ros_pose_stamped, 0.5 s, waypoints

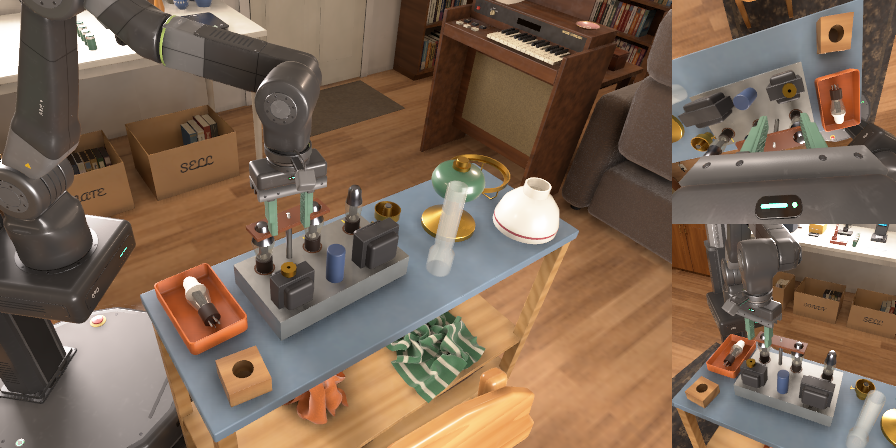R 597 -98 206, 0 0 -100, -84 -54 0, 46. Camera 738 -740 747, -8 77 -64, 99 14 5
pose: {position: {x: 0.5967, y: -0.0983, z: 0.2061}, orientation: {x: -0.878, y: 0.479, z: 0.001, w: 0.002}}
gripper: {position: 0.0456}

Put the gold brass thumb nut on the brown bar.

pose: {position: {x: 0.6023, y: -0.1272, z: 0.1818}, orientation: {x: -0.971, y: 0.238, z: 0.001, w: -0.001}}
